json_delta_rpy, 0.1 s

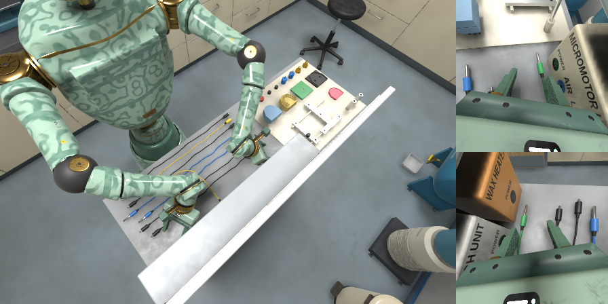R 569 -200 38, 23 -62 -75, -94 -35 0, 60. L 565 267 39, 23 62 -75, 94 -35 0, 60. Base. Camera 720 -128 855, -29 31 -91, 67 75 4

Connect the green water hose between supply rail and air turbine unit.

{"right": {"position": {"x": 1.9, "y": -5.3, "z": -5.0}, "rotation": {"roll": -1.2, "pitch": -0.4, "yaw": -0.1}}, "left": {"position": {"x": 2.4, "y": 5.2, "z": -4.9}, "rotation": {"roll": 1.0, "pitch": -0.4, "yaw": 0.1}}}
